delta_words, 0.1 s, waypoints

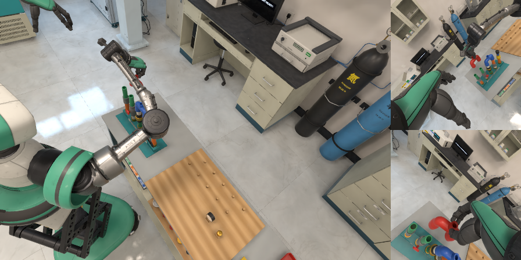R -175 740 790, 0 100 0, 68 0 73, 15, tips 16 31 124, 24 61 125, 6 61 125, -10 43 56, -22 42 51. L -474 546 796, 0 100 0, -92 0 -38, 96, tips 15 12 123, 21 -106 124, 4 -106 125, -13 -107 122, -28 -104 102. Base. Camera 1111, 12 82 56, 99 -15 0

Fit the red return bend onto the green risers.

R left 54 down 27 away 15 cw 5 close 14t501511497i499494498m500495498r501499500l501499501 L near 1 tipaway 0 B500500500
